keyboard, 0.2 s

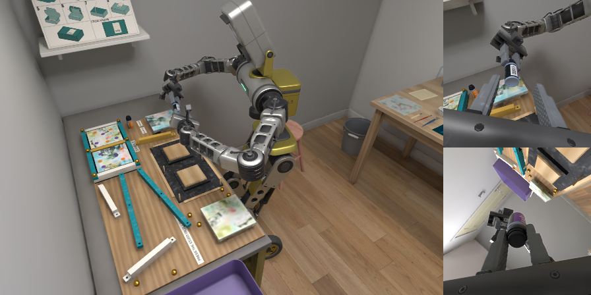R -224 706 1187, 23 20 -95, 51 81 29, 27. L -179 685 1067, -22 14 96, 89 44 14, 50. Base. Camera 944, -1 63 77, 100 1 0

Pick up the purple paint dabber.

R> d20 r10 s8 k8 j1 x27 L> d5 f4 w4 i6 q1 l3
